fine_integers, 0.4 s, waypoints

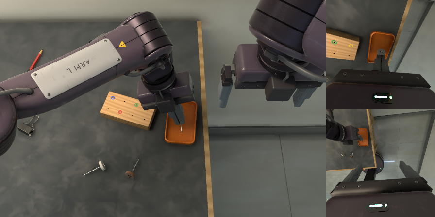R 448 -231 285, 0 0 -100, 0 -100 0, 110. L 525 -110 43, -23 -30 -92, 5 -95 30, 1. Camera 169 -76 826, 44 0 -90, -1 -100 -1
44798,-23111,28506,-31407,-14,33,11000,52481,-10962,4297,28103,131,-3418,116

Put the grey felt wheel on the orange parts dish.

44799,-23114,28508,-31416,-10,17,11000,52438,-10902,3975,28106,133,-3408,0
